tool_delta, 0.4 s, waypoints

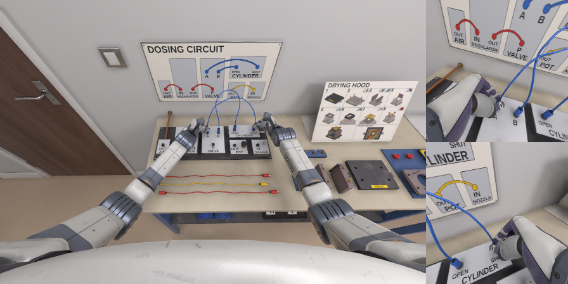R 218 675 580, -56 72 41, 58 -2 82, 0, tips 17 36 125, 16 55 126, 7 44 73, -10 41 64, -21 39 58. L -32 675 560, 63 68 38, 50 2 -87, 0, tips 18 -39 124, 16 -55 125, 6 -45 63, -10 -43 56, -22 -42 51. Base. Head 0 55. Camera 754, 0 82 58, 100 0 0

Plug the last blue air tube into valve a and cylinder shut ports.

R499500501500499500513t498490500i499512500m499500501r500500501l500500501 L498499501500499500513t497513500i498488500m500502510r500503509l501502506 B500500500
